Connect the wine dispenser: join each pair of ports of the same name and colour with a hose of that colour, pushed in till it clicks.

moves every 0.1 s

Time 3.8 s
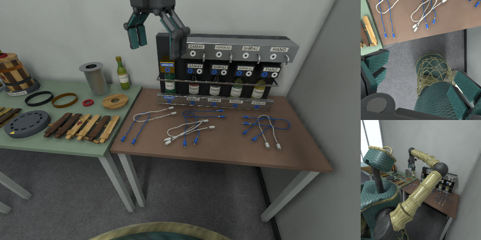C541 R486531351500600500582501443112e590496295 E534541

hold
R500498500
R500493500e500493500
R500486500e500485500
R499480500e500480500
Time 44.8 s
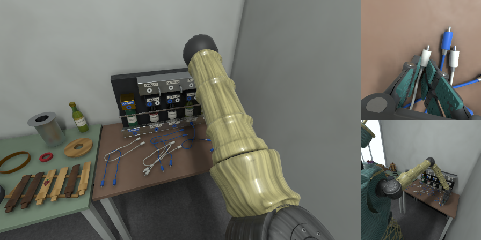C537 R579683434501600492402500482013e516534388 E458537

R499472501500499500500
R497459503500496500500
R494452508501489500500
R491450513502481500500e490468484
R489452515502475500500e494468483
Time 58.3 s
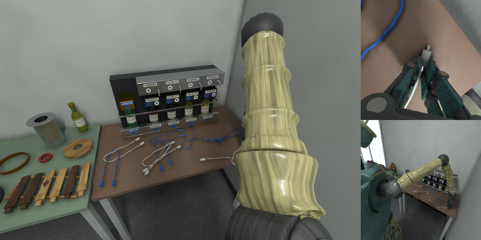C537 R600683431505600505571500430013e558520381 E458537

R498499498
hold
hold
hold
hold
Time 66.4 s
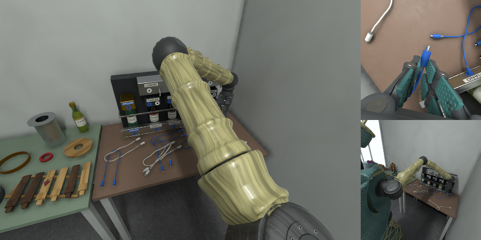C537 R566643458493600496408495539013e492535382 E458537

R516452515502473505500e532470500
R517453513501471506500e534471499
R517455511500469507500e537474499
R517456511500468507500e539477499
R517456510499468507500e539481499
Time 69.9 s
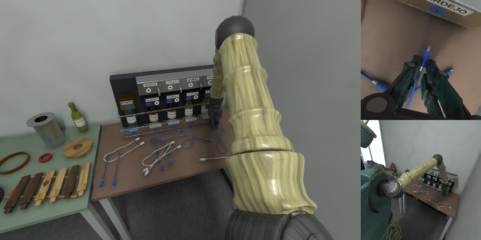C537 R557675465508599508596491526014e540522384 E458537

R490510529500499501500
R496506522
R499504515
R500503507
hold
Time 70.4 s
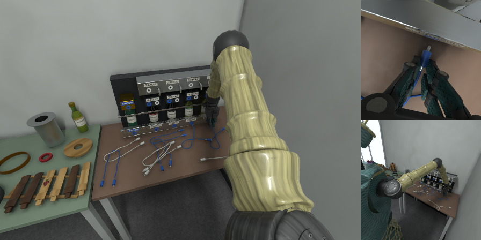C537 R555678475507599508596491527014e540532388 E458537

R499497498
hold
hold
R499498499
hold
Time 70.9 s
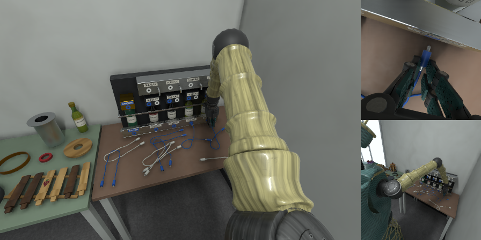C537 R555677474507599508596491527014e539531388 E458537

R500499500
hold
hold
hold
hold
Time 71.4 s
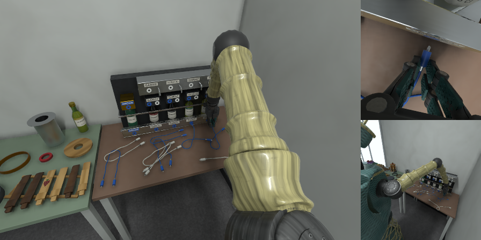C537 R555678475507599508596491527014e540532389 E458537

hold
R497497502
R496497506
R496498508
R498499508
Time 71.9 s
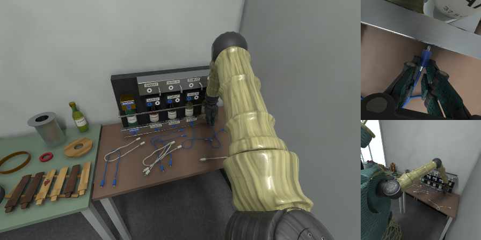C537 R554677478507599508596491527014e540533390 E458537

R499500508501499500500
R498500508502499501500
R497498507
hold
hold
R497498506
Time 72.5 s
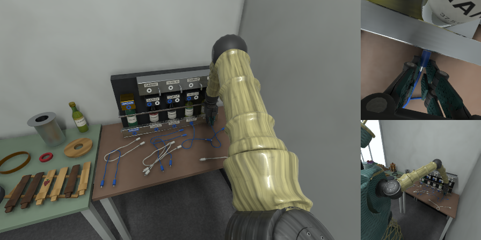C537 R554677480506600507596492527013e540535391 E458537

R497498508
R495498512503500500500
R494498515
R495498513503500501500
hold
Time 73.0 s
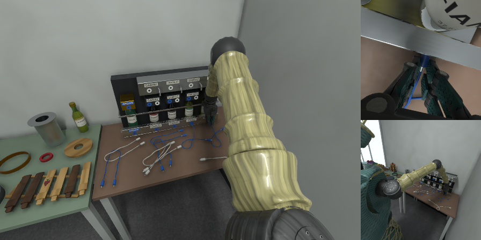C537 R554677482507600507596492527014e540537392 E458537

hold
R497498504503500500500
R500499497502500500500
R500498496501500500500
hold
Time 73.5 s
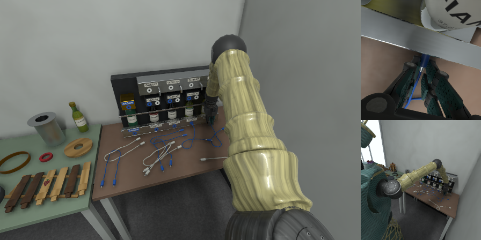C537 R554678480507599508596491526013e540535390 E458537

hold
R498498497500499500510
hold
R499498497500500500500
hold
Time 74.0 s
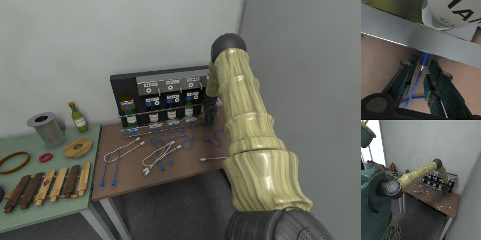C537 R553677479507599508596491527024e539534389 E458537

R500498498
R502494492
R504489483500502500500
R504484473500510501500
R501481467500519501500
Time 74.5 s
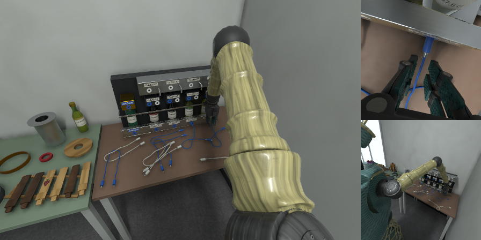C537 R555673473507599508598492521024e539527387 E458537

R496482469500528501500
R492485474500535501510
R490488478500537501500
R491489480501538501500
R493492481501538501500
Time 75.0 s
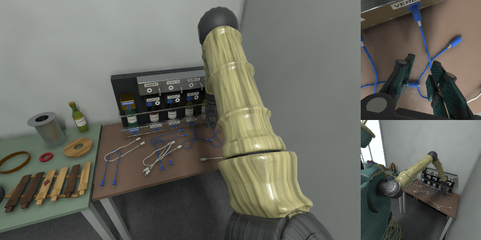C537 R552665459508600505591494459034e525516382 E458537

R493494483501537502500
R492496483501537501500e467498494
R491496483501537501500e464501494
R490498484502537500500e466504494
R490501484502537500500e468506494
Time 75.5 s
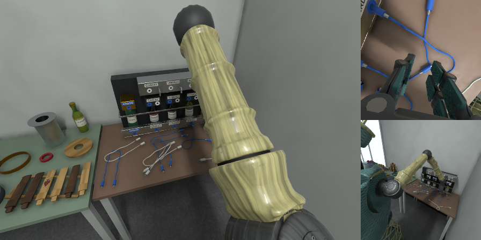C537 R547664450508600501542498409034e508516378 E458537

R492503484502535500500e470507494
R493505484501531500500e474507495
R495509485501522500500e482508498
R496512488501513500500
R498511493
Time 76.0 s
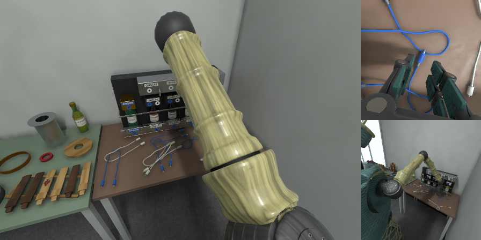C537 R544668443508600500493500400034e496519377 E458537

R499508498
R500503500500500500500
hold
hold
hold
